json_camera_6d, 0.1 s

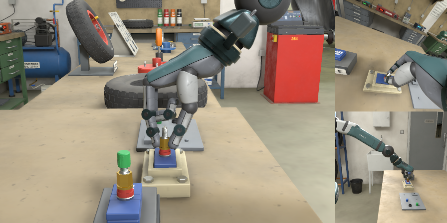R -5 38 540, -11 99 -3, -94 -9 33, 1, tips 14 34 124, 16 57 126, 7 43 67. Camera 240, -1 -96 -26
{"arm": {"position": [-0.005, 0.038, 0.540], "rotation": [-0.328, -0.062, -0.943, -0.939, -0.092, 0.333], "gripper": 0.001, "thumb": [0.014, 0.034, 0.124], "index": [0.016, 0.057, 0.126], "middle": [0.007, 0.043, 0.067]}}

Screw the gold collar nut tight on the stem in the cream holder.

{"arm": {"position": [-0.004, 0.039, 0.541], "rotation": [-0.424, -0.194, -0.885, -0.885, -0.118, 0.450], "gripper": 0.000, "thumb": [0.017, 0.044, 0.121], "index": [0.018, 0.046, 0.122], "middle": [0.007, 0.043, 0.065]}}
